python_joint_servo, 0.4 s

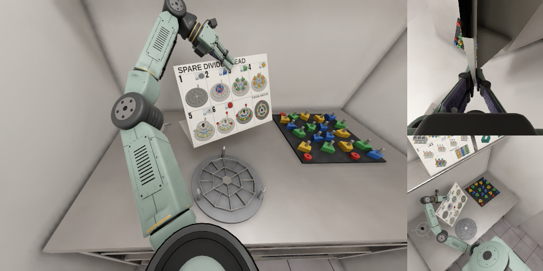R joints -32 106 60 51 46 97 14, 820 -115 350, -4 -80 -60, 79 34 -51, 3. Torso joints 593. Base. Camera 239 -2 508, 73 -2 -68, -2 -100 0
arm.servo_j([-0.562, 1.843, 1.049, 0.886, 0.810, 1.685, 0.242])
arm.gripper.move(0.003)
torso.move(0.593)
base.move(0.000, 0.000, 0.000)

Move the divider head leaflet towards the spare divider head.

arm.servo_j([-0.668, 1.805, 1.036, 0.898, 0.814, 1.729, 0.286])
arm.gripper.move(0.000)
